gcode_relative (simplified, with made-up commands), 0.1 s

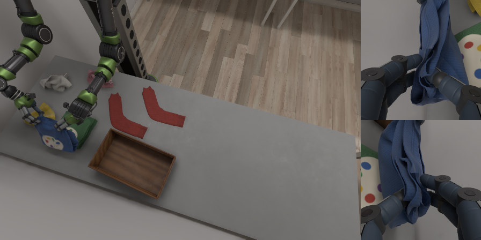R 663 -64 994, 58 71 -40, 56 0 83, 1, tips 0 -11 147, 12 7 147, -12 9 147. L 664 65 995, 59 -71 -40, -56 0 -83, 0, tips 0 9 146, 12 -7 147, -12 -6 147. Base. Camera 740 733 1835, -33 -9 -94, -28 96 1

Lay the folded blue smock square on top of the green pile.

T1 G91 G1 X-6.2 Y0.3 Z-3.2 A0.0 B0.0 C0.0 S0.0
T2 G91 G1 X-6.1 Y0.3 Z-3.2
